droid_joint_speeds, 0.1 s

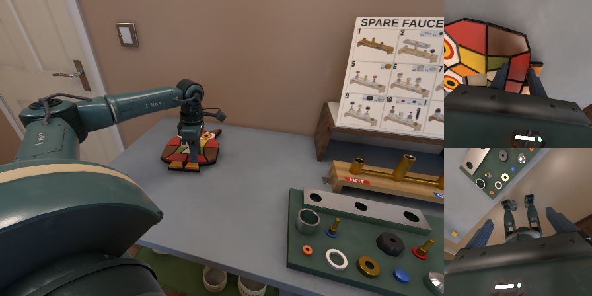R joints 145 20 -104 90 -39 97 -113, 349 -46 352, 0 0 -100, 0 -100 0, 110. L joints 71 81 -72 90 -92 89 138, 415 506 38, 1 -1 -100, -77 -64 0, 41. Torso joints 340. Base. Head 45 34. Camera 92 62 436, 58 58 -57, 71 -71 0

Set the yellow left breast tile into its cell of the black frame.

[0.00, 0.00, 0.00, 0.00, 0.00, 0.00, 0.00, 0.00, 0.11, 0.00, 0.09, 0.01, 0.01, 0.20, 0.01, 0.63, 0.000, 0.000, 0.000, 0.00, 0.00, 0.00]
